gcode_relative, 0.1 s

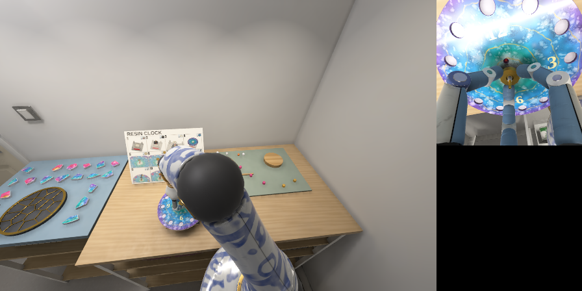R 385 274 87, 1 0 -100, -71 -70 0, 23, tips 0 -18 145, 18 10 146, -17 9 146. Base. Camera 25 143 704, 77 -8 -64, -10 -99 0

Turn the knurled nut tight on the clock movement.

G91 G1 X0.0 Y0.0 Z0.0 A0.0 B0.0 C0.0 S25.9
M100 (thumb) 0.0 -1.0 0.2
M100 (index) 0.8 1.4 0.2
M100 (middle) -1.0 0.7 0.3
